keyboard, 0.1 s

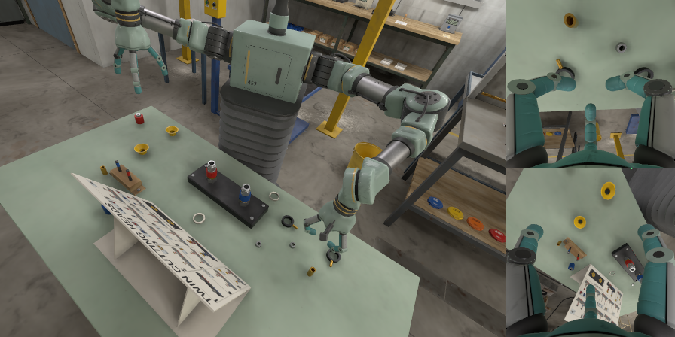R -310 374 733, 0 100 0, 96 0 -29, 142, tips 0 -82 147, 71 41 147, -71 41 147. L 294 612 350, -1 100 0, -99 -1 16, 48, tips 0 32 132, 27 -16 132, -27 -16 133. Base. Camera 685, 10 71 70, 99 -13 0

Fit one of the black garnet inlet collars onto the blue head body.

L> d12 f11 s7 q3
